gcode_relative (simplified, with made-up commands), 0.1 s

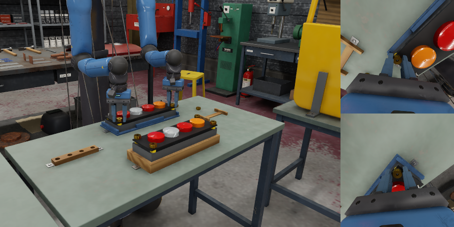R 354 -284 64, -1 0 -100, -79 -61 1, 32. L 418 16 65, 1 0 -100, -93 -36 -1, 24. Base. Camera 1170 -1112 525, -52 77 -35, 82 57 3

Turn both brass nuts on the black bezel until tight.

T1 G91 G1 X-0.1 Y0.1 Z-0.4 A0.0 B0.0 C-11.6 S16.6
T2 G91 G1 X0.0 Y0.0 Z0.0 A0.0 B0.0 C-11.5 S17.3
